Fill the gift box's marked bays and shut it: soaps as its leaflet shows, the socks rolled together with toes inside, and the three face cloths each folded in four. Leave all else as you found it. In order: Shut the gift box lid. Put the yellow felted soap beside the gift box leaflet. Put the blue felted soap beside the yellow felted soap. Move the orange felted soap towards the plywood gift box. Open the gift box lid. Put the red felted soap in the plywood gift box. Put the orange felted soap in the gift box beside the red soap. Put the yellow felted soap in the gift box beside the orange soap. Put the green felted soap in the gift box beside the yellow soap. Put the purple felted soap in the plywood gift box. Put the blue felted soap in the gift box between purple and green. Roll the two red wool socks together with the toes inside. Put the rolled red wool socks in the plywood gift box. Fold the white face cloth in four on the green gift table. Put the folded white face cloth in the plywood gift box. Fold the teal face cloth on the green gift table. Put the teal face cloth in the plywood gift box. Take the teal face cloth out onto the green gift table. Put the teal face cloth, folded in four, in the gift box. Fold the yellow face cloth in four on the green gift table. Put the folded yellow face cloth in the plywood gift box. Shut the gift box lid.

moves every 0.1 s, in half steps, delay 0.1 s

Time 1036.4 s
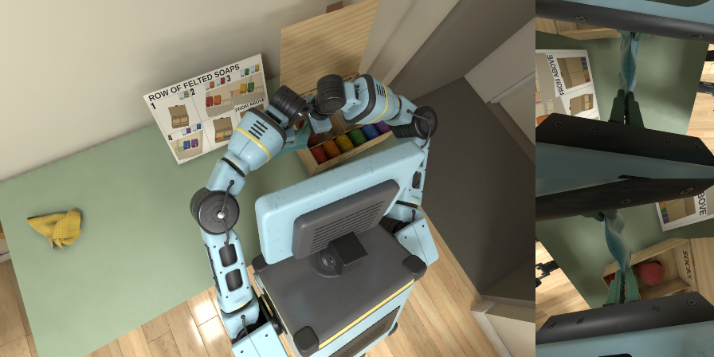C571 R555697359492600502468495595004e631669355 L533698352505600507522505403004e489654284

R508500510 L510500504500494500500
R502498504500498500500
L500500500
hold
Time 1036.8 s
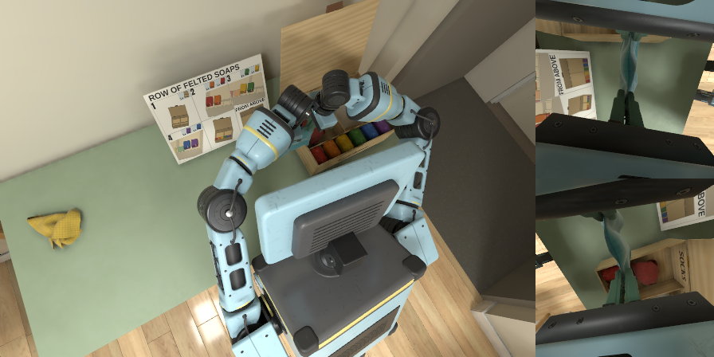C571 R557697362492600502462495593004e633670354 L536698353504600508528506404004e492654284

hold
hold
hold
hold
